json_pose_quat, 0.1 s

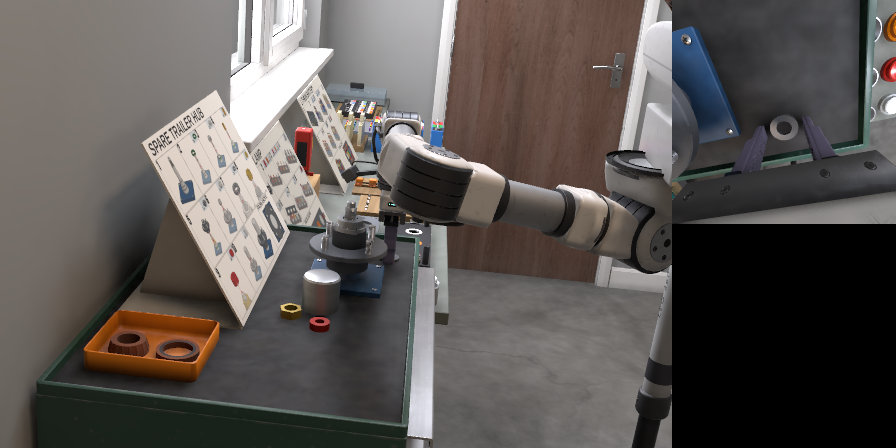R 612 -209 15, 0 0 -100, 1 -100 0, 50. Base. Camera 582 1265 567, 8 -94 -33, -99 -11 7
{"arm": {"position": [0.612, -0.209, 0.015], "rotation": [0.001, 1.000, 0.003, 0.000], "gripper": 0.050}, "base": [0.000, 0.000, 0.000]}

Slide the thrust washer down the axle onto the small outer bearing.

{"arm": {"position": [0.612, -0.209, 0.014], "gripper": 0.010}}
